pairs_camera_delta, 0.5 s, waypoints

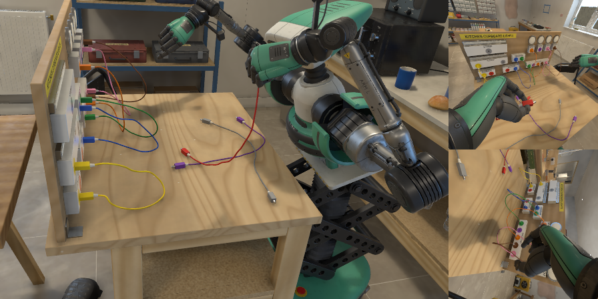R -203 -315 1294, -76 52 38, -10 49 -87, 18, tips 15 24 124, 15 70 125, 6 43 74, -10 40 66, -22 39 59. L 78 -169 888, -14 30 94, 99 2 14, 0, tips 16 -36 124, 16 -59 125, 7 -45 63, -10 -43 56, -22 -42 51. Base. Camera 569, 9 -86 -50

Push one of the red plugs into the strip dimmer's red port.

R: position x=+0 y=-1 z=+1 grip=+1 thumb thumb_x=+0 thumb_y=+0 thumb_z=+0 index index_x=+0 index_y=+0 index_z=+0 middle middle_x=+0 middle_y=+0 middle_z=+0 ring ring_x=+0 ring_y=+1 ring_z=-2 little little_x=+0 little_y=+0 little_z=+0 | L: position x=-106 y=+68 z=+4 rotation rx=+2.6 ry=-27.4 rz=-15.8 grip=-1 thumb thumb_x=+2 thumb_y=-16 thumb_z=-6 index index_x=+2 index_y=+17 index_z=-7 middle middle_x=+0 middle_y=+0 middle_z=+0 ring ring_x=+0 ring_y=+0 ring_z=+0 little little_x=+1 little_y=+1 little_z=+1 | base forward=+1 left=+0 turn_left=+0.0
